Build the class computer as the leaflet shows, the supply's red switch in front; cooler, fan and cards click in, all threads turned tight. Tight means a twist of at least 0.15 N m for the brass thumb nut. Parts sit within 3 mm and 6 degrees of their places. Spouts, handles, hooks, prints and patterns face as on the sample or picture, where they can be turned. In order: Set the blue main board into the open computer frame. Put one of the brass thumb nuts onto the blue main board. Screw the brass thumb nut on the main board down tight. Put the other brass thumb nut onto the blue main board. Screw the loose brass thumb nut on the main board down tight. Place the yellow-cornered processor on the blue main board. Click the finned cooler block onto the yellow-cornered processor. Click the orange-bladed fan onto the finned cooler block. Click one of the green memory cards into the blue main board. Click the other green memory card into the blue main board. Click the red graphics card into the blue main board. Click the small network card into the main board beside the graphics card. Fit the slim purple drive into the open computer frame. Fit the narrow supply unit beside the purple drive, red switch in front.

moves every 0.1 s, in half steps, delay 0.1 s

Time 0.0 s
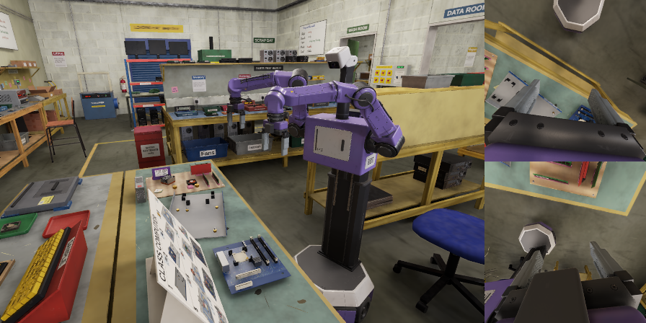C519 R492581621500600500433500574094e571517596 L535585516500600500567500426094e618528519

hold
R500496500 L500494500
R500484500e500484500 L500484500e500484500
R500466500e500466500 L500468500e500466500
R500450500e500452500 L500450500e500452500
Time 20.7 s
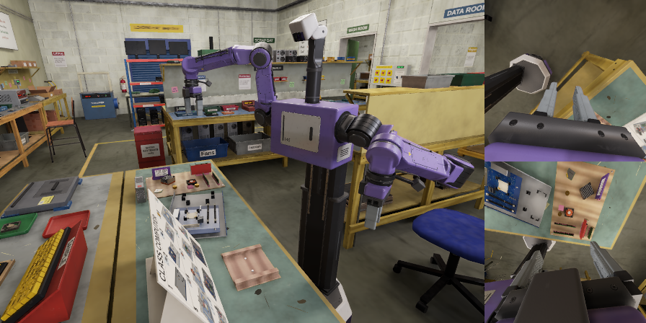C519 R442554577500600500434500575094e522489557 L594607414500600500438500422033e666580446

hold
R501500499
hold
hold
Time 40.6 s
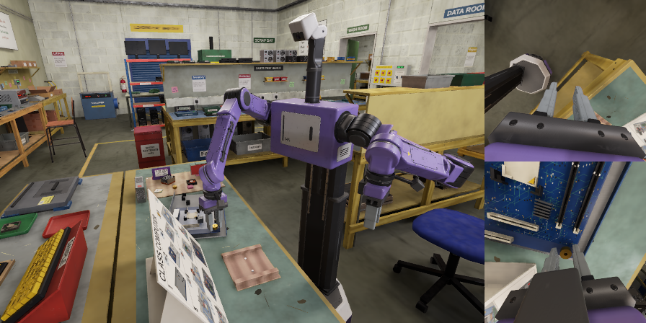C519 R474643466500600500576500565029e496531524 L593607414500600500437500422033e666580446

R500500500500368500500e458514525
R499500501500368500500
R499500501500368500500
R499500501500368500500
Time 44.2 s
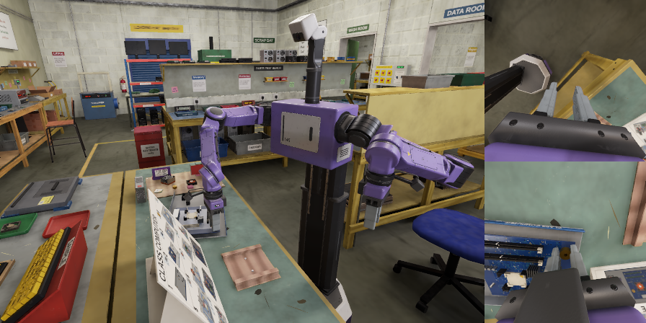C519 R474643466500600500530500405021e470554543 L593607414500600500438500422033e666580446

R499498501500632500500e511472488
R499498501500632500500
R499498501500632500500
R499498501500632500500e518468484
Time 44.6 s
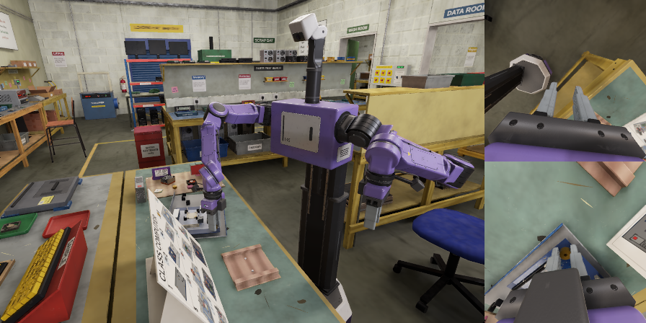C519 R474643466500600500450500414021e472548540 L593607414500600500438500422033e666580446

R499498501500634500500
R500498503500632500500e519472483
R500498503500632500500
R501498501501632499500
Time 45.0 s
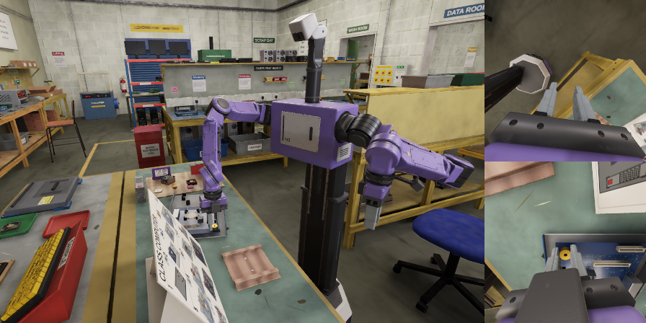C519 R474643466500600500402500479021e476543537 L593607414500600500438500422033e666580446

R501498501501632499500e528474477
R501498501501632499500
R501498501500632500500
R501498501500632500500e531478478
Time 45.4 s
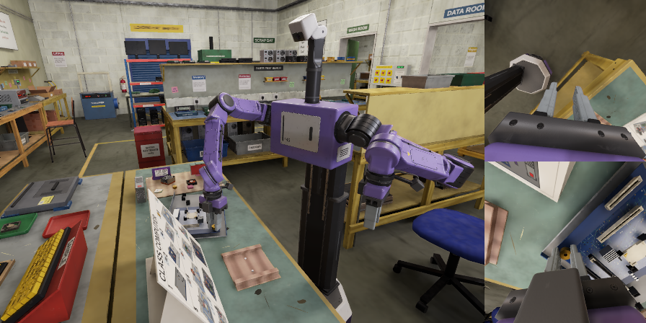C519 R474644466500600500419500559021e481538533 L593607414500600500438500422033e666580446

R501498501500632500500
R501498501500632500500
R501498501500632500500
R501498501500632500500e537486478
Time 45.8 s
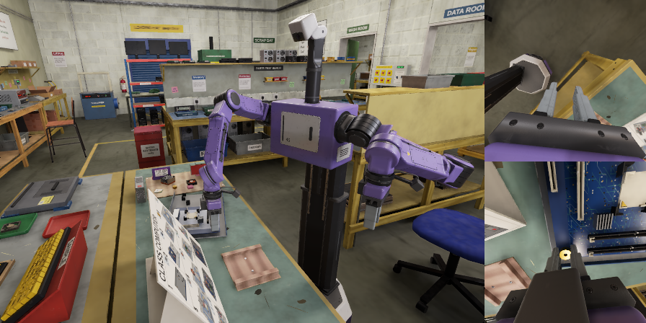C519 R474644466500600500489500599021e487534529 L593607414500600500437500422033e666580446

R501498501500632500500
R501498501500632500500
R501498501500632500500
R500498500500626500500
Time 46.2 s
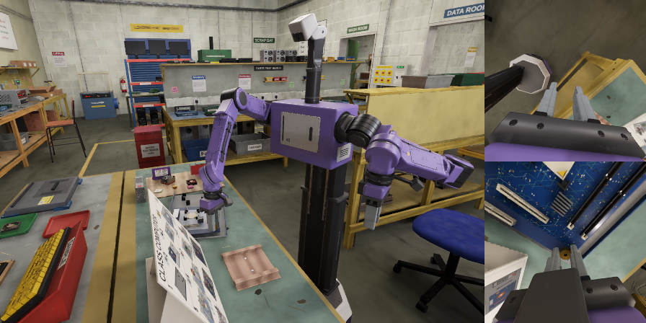C519 R474644466500600500566500575021e494532525 L593607414500600500437500422033e666580446

R500498500500586500500e520496490
R500498500500542500500
hold
hold
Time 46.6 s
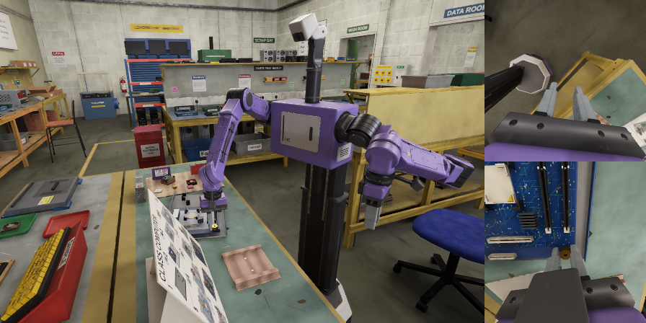C519 R474644466500600500597500526021e499531522 L593607414500600500437500422033e666580446

hold
R500498500500454500508
R500498500500406500500
R500498500501374501500
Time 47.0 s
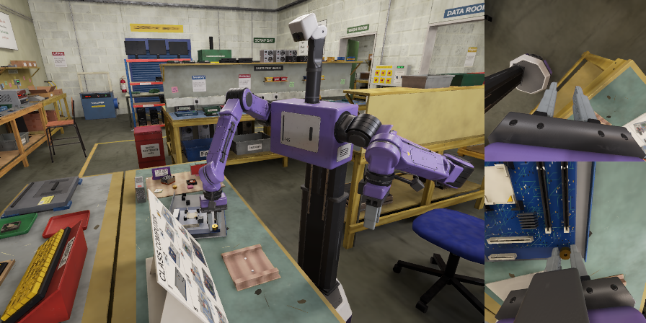C519 R474644466500600499595500531029e498531522 L593607414500600500437500422033e666580446

R501500501500368500500
R501500501500368500500e459510523
R500500500500368500500
R500500500500368500500
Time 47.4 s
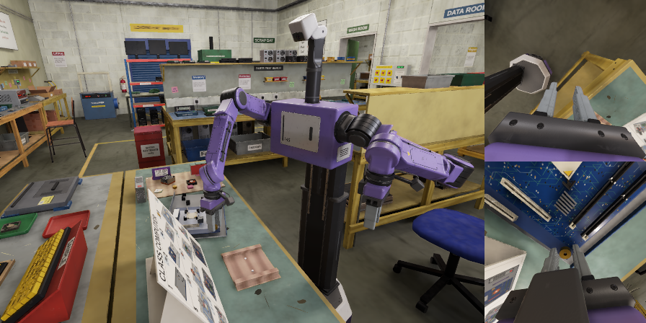C519 R474643466500600500543500590029e492532526 L593607414500600500438500422033e666580446

R500500500500368500500
R499500501500368500500e460522525
R499500501500368500500
R499500501500368500500
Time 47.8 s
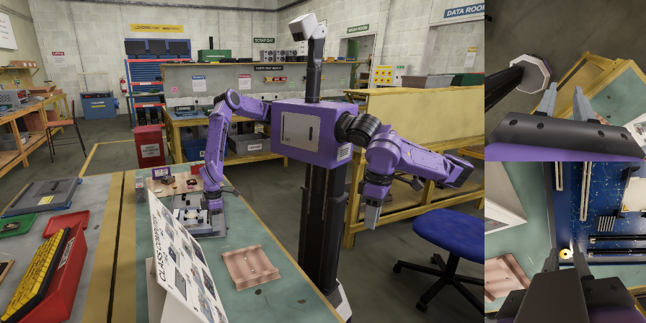C519 R474643466500600500462500592029e485535530 L593607414500600500437500422033e666580446

R500500500500368500500e469526522
R500500500500368500500
R500500500500368500500e472530523
R500500500500368500500
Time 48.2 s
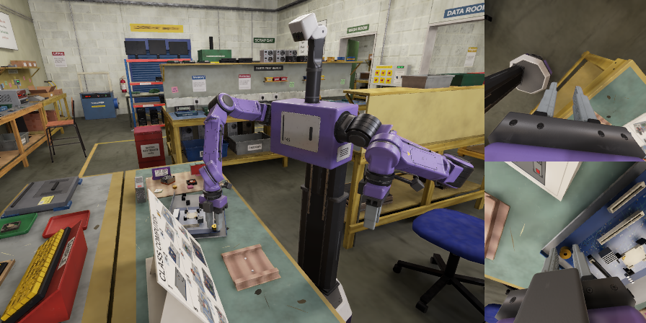C519 R474643466500600500406500534029e479540534 L593607414500600500438500422033e666580446

R500500500499368501500e475530520
R500500500499368501500
R499500501500368500500e479532519
R500500500500368500500
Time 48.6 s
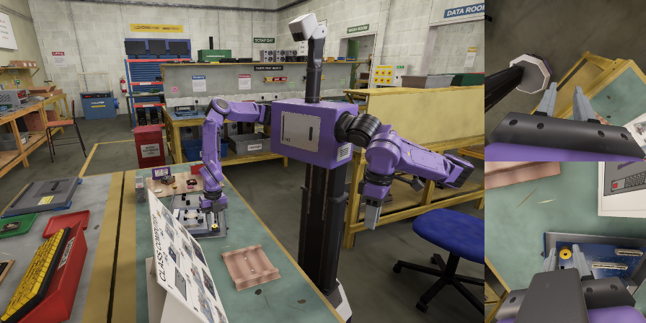C519 R474643466500600500412500453029e474545538 L593607414500600500437500422033e666580446

R500500500500368500500
R500500500500368500500e486530515
R500500500500368500500
R500500500500368500500e488532516
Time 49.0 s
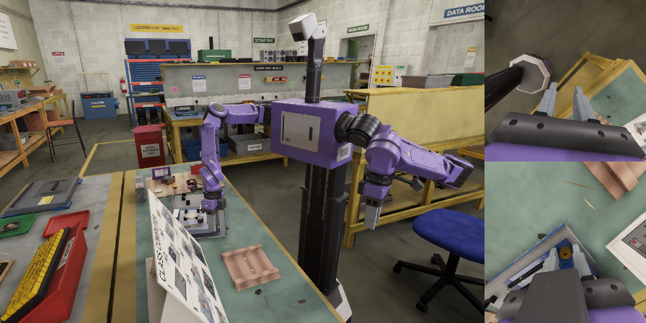C519 R474643466500600500475500403029e472550541 L593607414500600500438500422033e666580446

R500500500499368501500
R500500500499368501500
R501500501500368500500e494526511
R501500501500368500500
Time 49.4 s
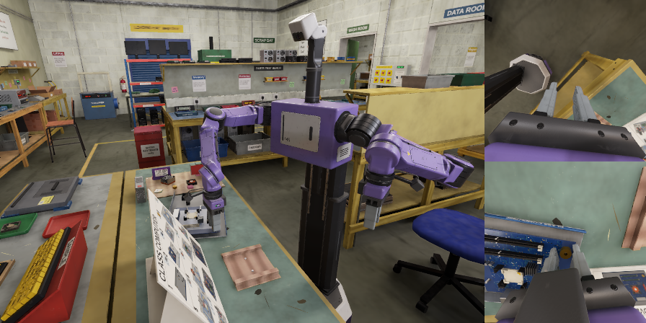C519 R474643466500600500555500417029e470555543 L593607414500600500437500422033e666580446

R499500501500376500500e494528511
R499500501500414500500
R500500500500458500500
hold
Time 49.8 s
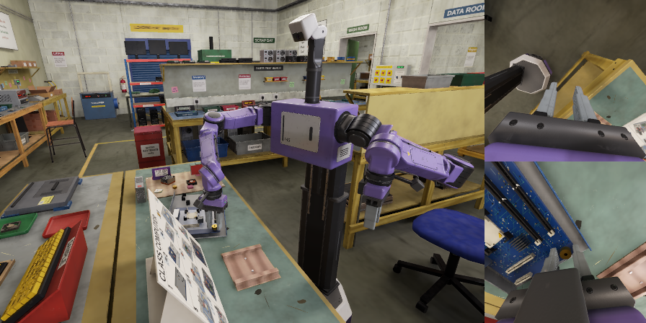C519 R474643466500600500597500476029e469560545 L593607414500600500438500422033e666580446

hold
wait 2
R500500500
R500502500
hold
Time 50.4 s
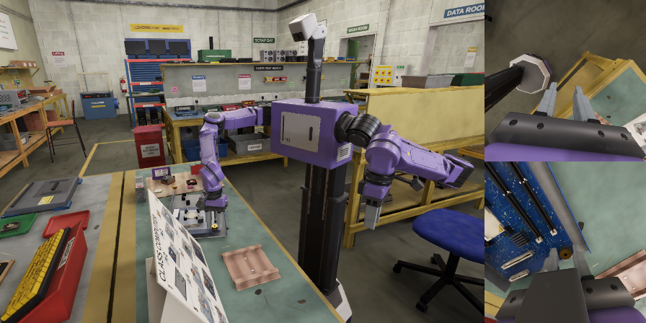C519 R474643466500600500598500481029e469560545 L593607414500600500437500422033e666580446

hold
hold
R500500500500546500490
R500500500500592500500e503484494
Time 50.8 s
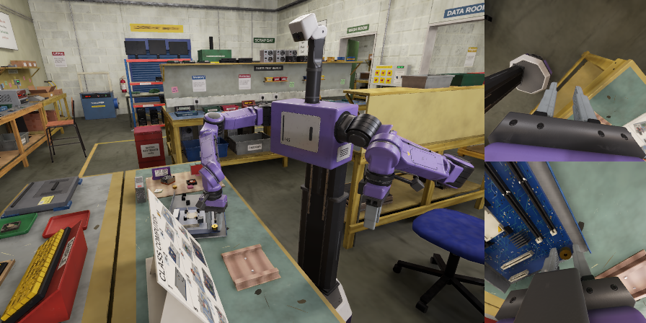C519 R474644466500600500598500480026e469560545 L593607414500600500437500422033e666580446

R500498500500624500497
R500498500500630500500
R499498501500632500500e505476493
R499498501500632500500
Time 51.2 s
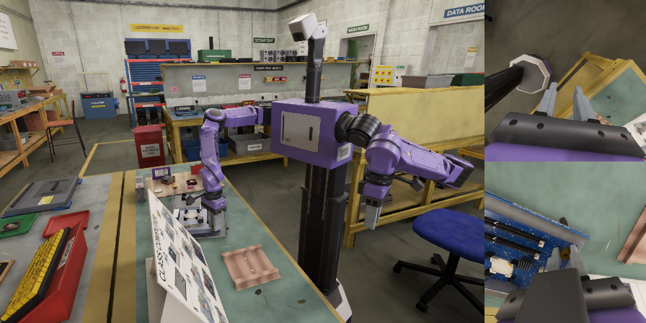C519 R474644466500600500558500419021e470556543 L593607414500600500437500422033e666580446

R499498501500634500500
R499498501500634500500e511470488
R499498501500634500500
R499498501500632500500e512472486
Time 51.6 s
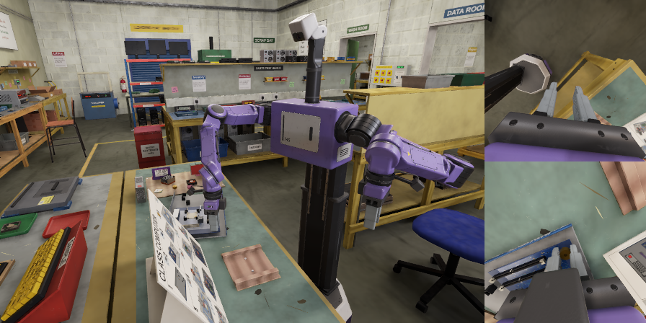C519 R474644466500600500478500402021e471551541 L593607414500600500438500422033e666580446

R499498501500632500500
R499498501501632501500e516472485
R499498501501632501500
R500498503500632500500
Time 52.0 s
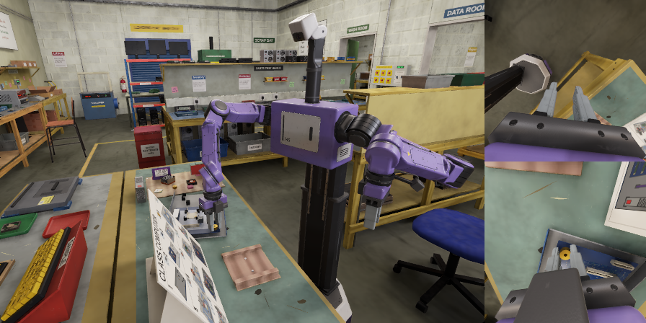C519 R474644466500600500413500450021e474546539 L593607414500600500438500422033e666580446

R500498503500632500500
R500498503500632500500e524472479
R500498503501632499500
R500498503501632499500
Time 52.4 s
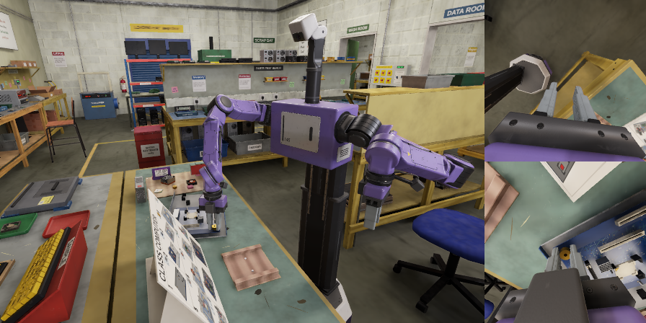C519 R474644466500600500405500531021e478541535 L593607414500600500437500422033e666580446

R500498503500632500500e531474478
R501498501501632501500
R501498501501632501500
R501498501500632500500e534480478
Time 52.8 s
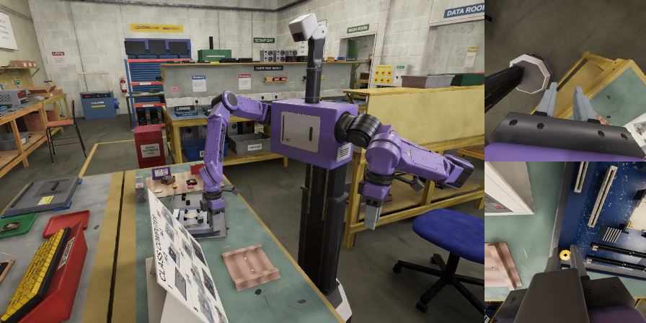C519 R474644466500600500459500591021e483536531 L593607414500600500438500422033e666580446

R501498501500632500500
R501498501500632500500
R501498501500632500500
R501498501500632500500
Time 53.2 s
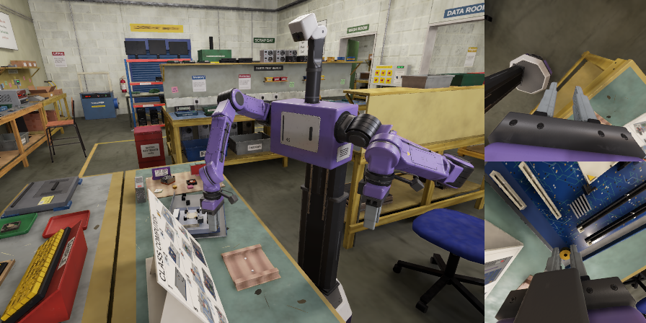C519 R474644466500600500540500592021e490533527 L593607414500600500437500422033e666580446

R501498501500632500500e536490481
R501498501500626500500
R500496500500586500500
R500496500500542500500
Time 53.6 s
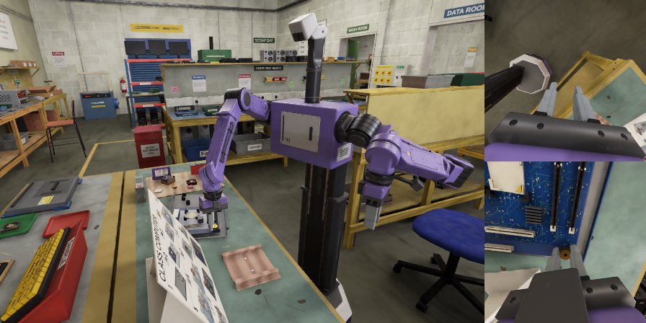C519 R474644466500600500594500535021e497531523 L593607414500600500437500422033e666580446

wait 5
R500494500
hold
hold
R500494500500454500509
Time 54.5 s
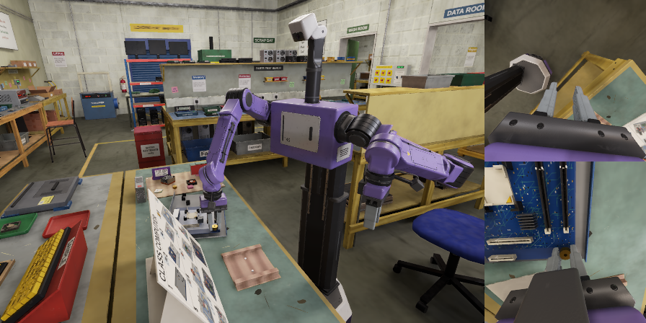C519 R474644466500600500597500525021e499531522 L593607414500600500438500422033e666580446

R500494500500408500500
R501498501500376500500
R501502501500368500500e459510523
R500502500500368500500
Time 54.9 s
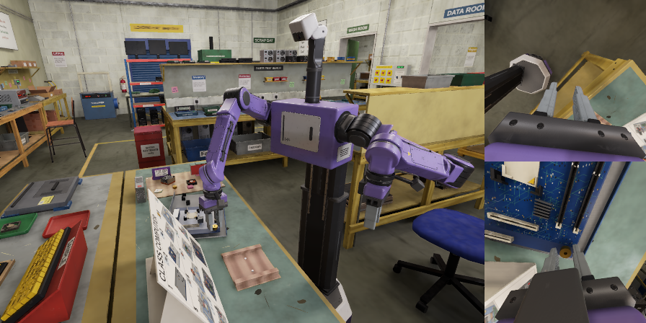C519 R474643466500600500576500565030e495531524 L593607414500600500438500422033e666580446

R500500500500368500500
R500498500500368500500e459518523
R501500501501368501500
R499500501501368501500
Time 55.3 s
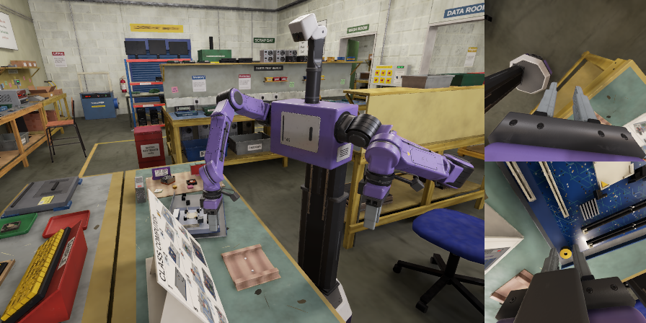C519 R474643466500600500503500600030e488533528 L593607414500600500438500422033e666580446

R500500500500368500500e463524525
R500500500500368500500
R500500500500368500500
R500500500500368500500e471528521
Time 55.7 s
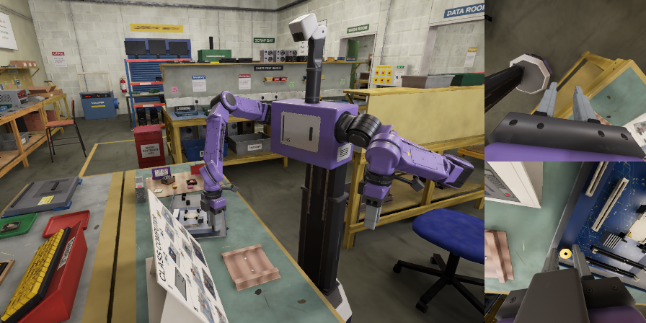C519 R474643466500600500428500569030e481537533 L593607414500600500438500422033e666580446

R500500500500368500500
R500500500500368500500
R499500501500368500500e475532523
R501500501500368500500
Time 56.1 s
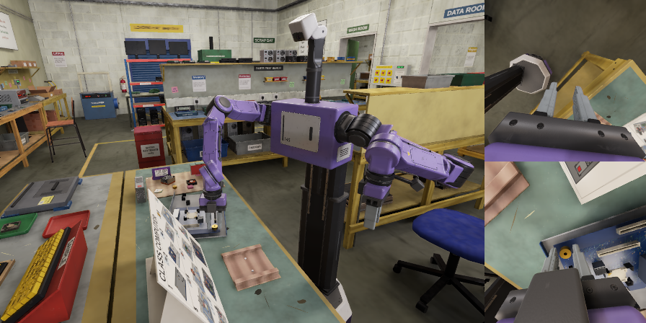C519 R474643466500600500400500493030e476542536 L593607414500600500437500422033e666580446

R499500501500368500500
R500500500500368500500e484528518
R500500500500368500500
R500500500500368500500e485532519
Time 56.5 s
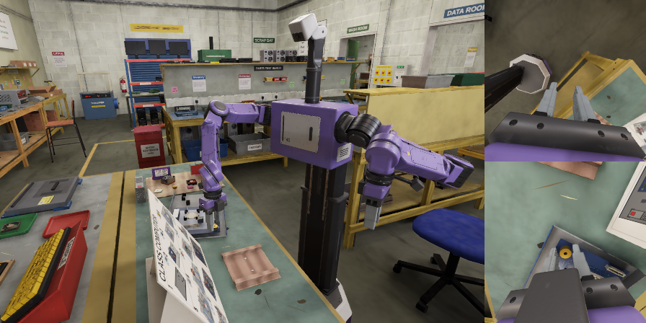C519 R474643466500600500438500422030e473548540 L593607414500600500437500422033e666580446

R500500500499368501500
R499500501499368501500
R500500500500368500500e491528514
R500500500500368500500
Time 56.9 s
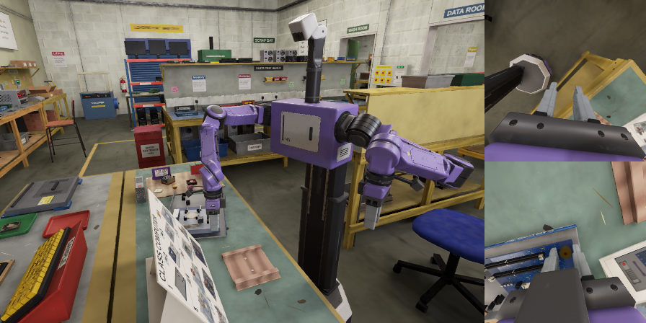C519 R474643466500600500516500401030e470553542 L593607414500600500437500422033e666580446

R500502500500368500500
R500500500500368500500e494528514
R500500500500374500500
R501500501500414500500
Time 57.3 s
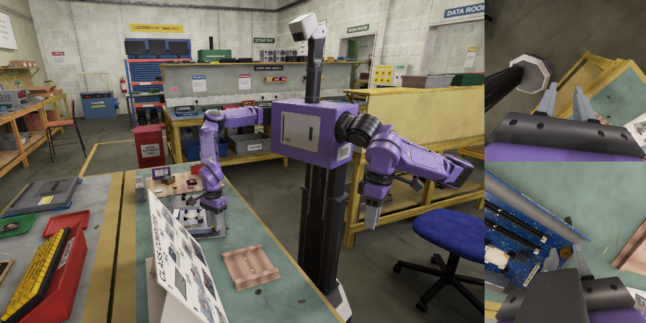C519 R474643466500600500584500446030e469558544 L593607414500600500438500422033e666580446

R500500500500458500500
R500500500
hold
hold
